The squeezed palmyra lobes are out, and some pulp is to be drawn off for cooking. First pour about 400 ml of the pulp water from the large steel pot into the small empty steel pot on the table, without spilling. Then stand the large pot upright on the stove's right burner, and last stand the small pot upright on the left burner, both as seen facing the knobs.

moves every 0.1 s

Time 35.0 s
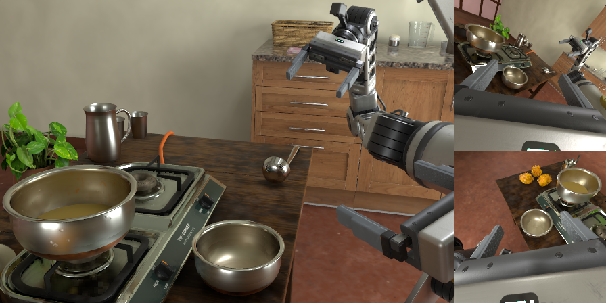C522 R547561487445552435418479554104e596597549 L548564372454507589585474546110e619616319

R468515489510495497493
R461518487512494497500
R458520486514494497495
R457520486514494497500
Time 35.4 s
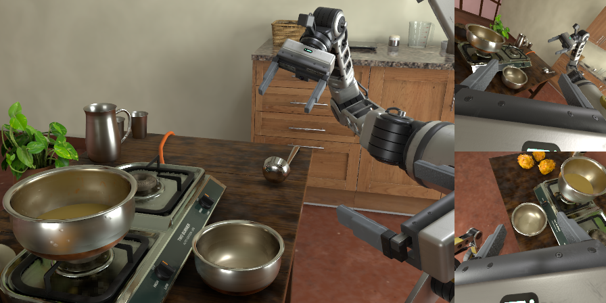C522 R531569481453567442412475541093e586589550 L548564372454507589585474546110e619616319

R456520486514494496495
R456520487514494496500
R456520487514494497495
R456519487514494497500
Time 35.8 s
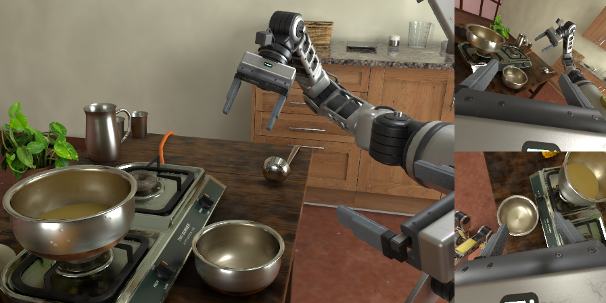C522 R512578476463580453408473527083e567582546 L548564372454507589585474546110e619616319

R456519487514494497495
R456519487514494497500
R456519487514494497495
R456519487514494497500
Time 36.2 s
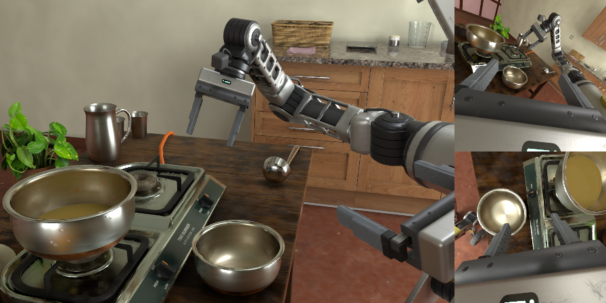C522 R493586470471590467404474512073e544583534 L548564372454507589585474546110e619616319

R456519487514494497494e459504462 Le500500500
R456518488514494497500
R456518488514494497495e470497460
R456518488514494497500e475489461
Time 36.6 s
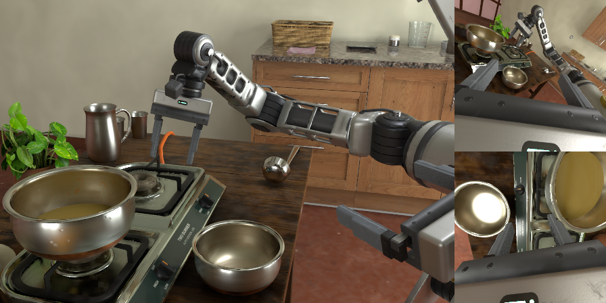C522 R474594464479597484402479498062e528584517 L548564372454507589585474546110e619616319

R457516488514495497500e479487461
R465512491511496498500e484489466
R476509494508497499500
R487504498504498500500
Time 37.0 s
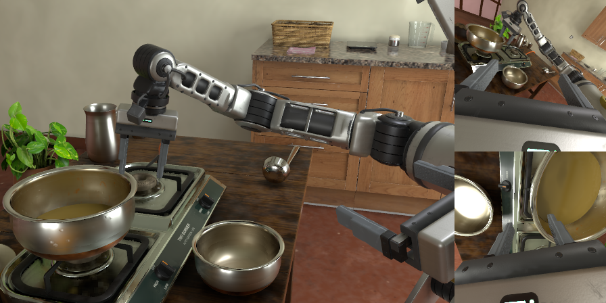C522 R462600461484599498402483489062e521579503 L548564372454507589585474546110e619616318

R495501499
R498500500500500501500
hold
R500500500500500500496
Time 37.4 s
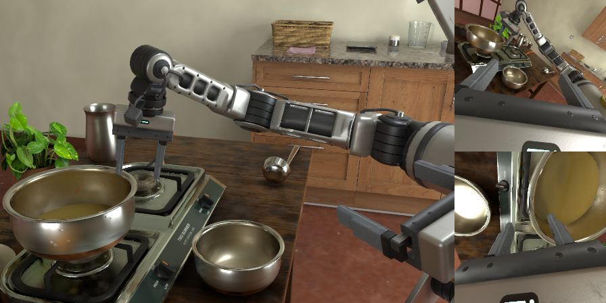C522 R461600461483598498402483489060e520579502 L548564372454507589585474546110e619616318

R500503500
R498508499500500500493
R496518499
R494528499500500500494
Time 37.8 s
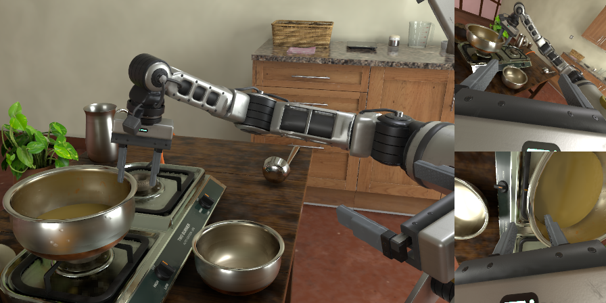C522 R460605461483599498402483489045e520580502 L548564372454507589585474546110e619616318

R492534499
R491536499500500501497
R493530499
R496520500
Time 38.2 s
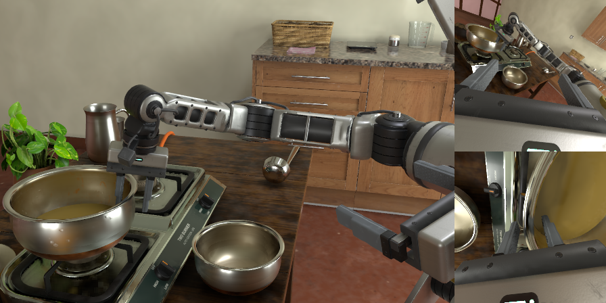C522 R456619460482598498402482489042e521586503 L548564372454507589585474546110e619616318

R497510500
R499504500
R500501500
R500500500500501500460
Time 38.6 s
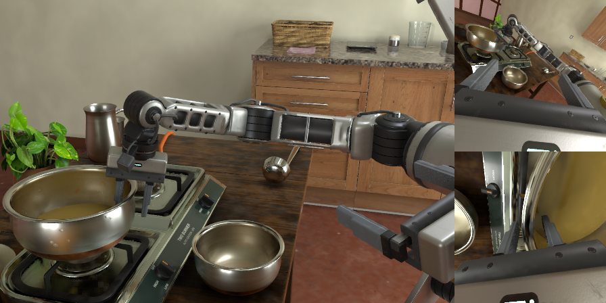C522 R456621460482598498402482489042e521587504 L548564372454507589585474546110e619616318

R500500500500501500460
R500500500500500500464
hold
hold
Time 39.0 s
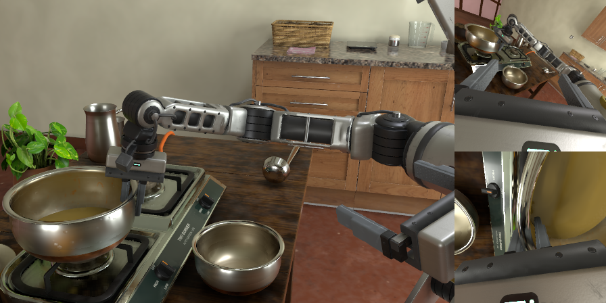C522 R456621460483599498402483490016e521587503 L548564372454507589585474546110e619616318

R500497499
R500493499
R500487499
R500480499
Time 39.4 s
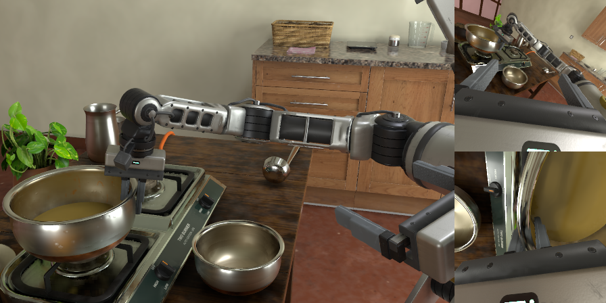C522 R457619461487599499401487489016e520586502 L548564372454507589585474546110e619616318

R499477498
R498478498
R498481499
R499487500
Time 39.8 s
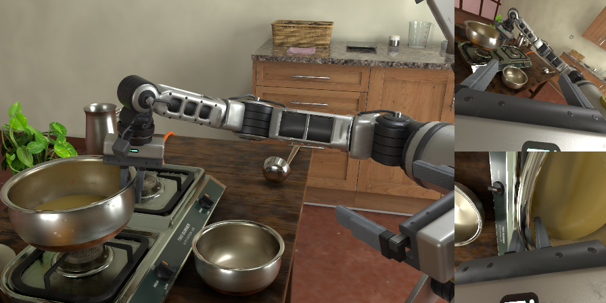C522 R456613460487599499401487489016e519583500 L548564372454507589585474546110e619616318

hold
hold
R498494500499500507500
R498494499499500508500
